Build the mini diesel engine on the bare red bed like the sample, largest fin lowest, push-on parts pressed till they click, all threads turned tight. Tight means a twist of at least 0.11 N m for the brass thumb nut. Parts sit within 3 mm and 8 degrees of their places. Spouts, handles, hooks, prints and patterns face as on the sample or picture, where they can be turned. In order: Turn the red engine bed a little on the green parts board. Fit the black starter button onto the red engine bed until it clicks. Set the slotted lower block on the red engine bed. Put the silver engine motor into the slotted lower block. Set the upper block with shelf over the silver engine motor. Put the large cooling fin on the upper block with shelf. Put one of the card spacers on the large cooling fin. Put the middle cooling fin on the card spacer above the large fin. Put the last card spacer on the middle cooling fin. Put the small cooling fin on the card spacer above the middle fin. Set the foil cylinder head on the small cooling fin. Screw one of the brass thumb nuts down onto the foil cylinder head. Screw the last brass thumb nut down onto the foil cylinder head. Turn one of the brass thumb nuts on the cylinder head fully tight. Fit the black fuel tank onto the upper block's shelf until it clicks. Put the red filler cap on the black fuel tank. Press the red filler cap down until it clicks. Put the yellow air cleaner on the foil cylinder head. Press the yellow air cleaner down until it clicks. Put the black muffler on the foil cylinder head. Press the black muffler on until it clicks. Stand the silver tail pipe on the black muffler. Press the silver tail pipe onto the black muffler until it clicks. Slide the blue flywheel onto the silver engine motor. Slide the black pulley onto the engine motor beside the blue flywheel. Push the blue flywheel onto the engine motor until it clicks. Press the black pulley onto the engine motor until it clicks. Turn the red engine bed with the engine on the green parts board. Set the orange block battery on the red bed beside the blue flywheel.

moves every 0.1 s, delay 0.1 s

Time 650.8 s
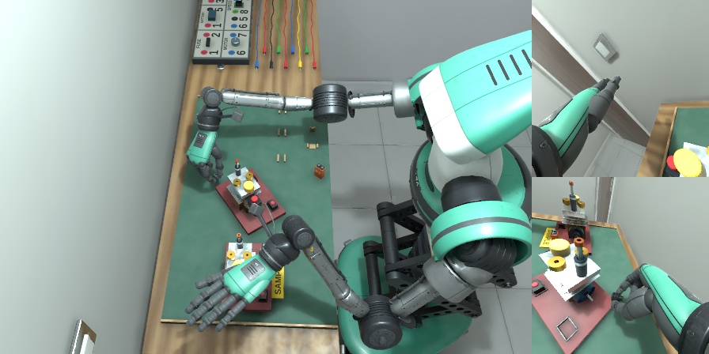C556 R462771439532591473437499422005t516532624i516560625m507545563r490543556l478542551e542744480 L475746338464589470569546555029t555396574i526357597m504347602r482355597l460378585e562775336

R511501517483519482500
R511503516482518484500
R511509510484515487500e518529516
R510513503488512490500
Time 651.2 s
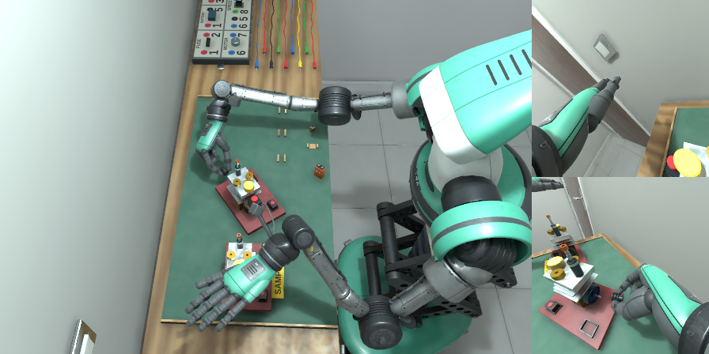C556 R467772445540573444419498441005t516532624i516560625m507545563r490543556l478542551e548755487 L475746338464589470569546555029t555396574i526357597m504347602r482355597l460378585e562775336

R510510493493507494500
R510504487
R507501489
hold
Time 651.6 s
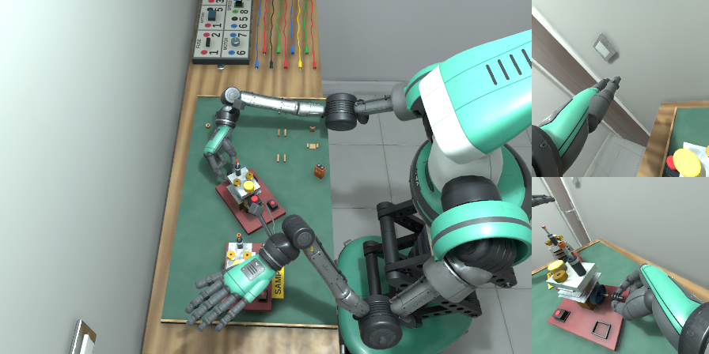C556 R470775441540567437416499446005t516532624i516560625m507545563r490543556l478542551e552762488 L475746338464589470569546555029t555396574i526357597m504347602r482355597l460378585e562775336

hold
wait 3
R501499499
R502500498499500500500
R503500496
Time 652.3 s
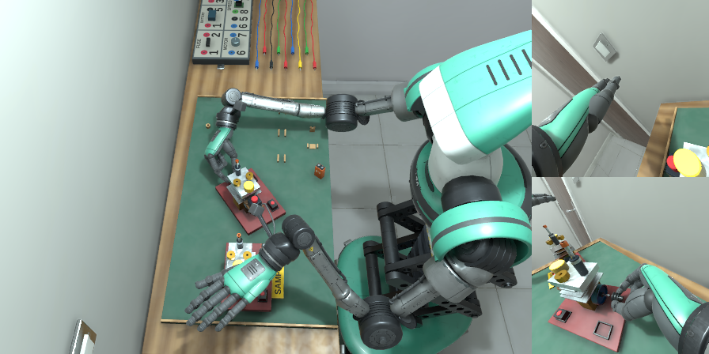C556 R471774441540567437416499446005t516532624i516560625m507545563r490543556l478542551e553762488 L475746338464589470569546555029t555396574i526357597m504347602r482355597l460378585e562775336

R503500496
R503499495
R503500495
R504500495t502517494
